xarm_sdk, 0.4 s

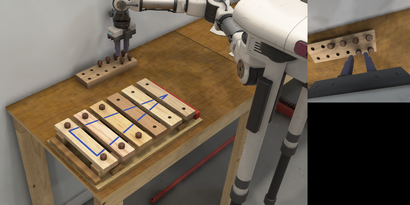R 817 68 90, 0 0 -100, 0 -100 0, 31. Base. Camera -292 1008 994, 54 -56 -63, -69 -72 4
arm.set_servo_cartesian([816.5, 68.2, 90.2, 179.7, -0.1, 0.1])
arm.set_gripper_position(243)
base.move(0.0, 0.0, 0.0)

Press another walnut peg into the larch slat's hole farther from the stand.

arm.set_servo_cartesian([816.9, 69.4, 65.0, 179.7, 0.0, 0.1])
base.move(-0.1, 0.1, 0.0)
